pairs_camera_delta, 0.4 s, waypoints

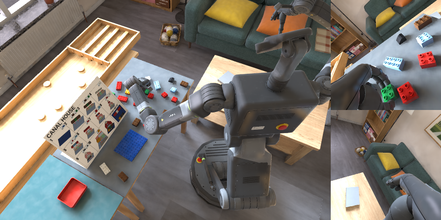R 577 -440 1172, 4 53 85, -5 -85 53, 96, tips 15 -12 123, 21 106 124, 4 106 125, -13 107 122, -28 104 102. L -126 -125 1480, 4 53 85, -36 80 -48, 32, tips 15 -24 124, 24 -71 125, 6 -71 125, -10 -40 66, -22 -39 59. Base. Camera 1207, -4 -53 -85

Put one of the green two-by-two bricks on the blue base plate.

R: position x=+0 y=+0 z=+0 rotation rx=-0.1 ry=+0.0 rz=+0.0 | L: position x=+0 y=-3 z=-7 rotation rx=+0.0 ry=-0.1 rz=-0.2 grip=-21 thumb thumb_x=+4 thumb_y=-35 thumb_z=-14 index index_x=-2 index_y=+17 index_z=-5 middle middle_x=+0 middle_y=+16 middle_z=-6 ring ring_x=+0 ring_y=+0 ring_z=-3 little little_x=+1 little_y=+0 little_z=-3 | base forward=+0 left=+0 turn_left=+0.0
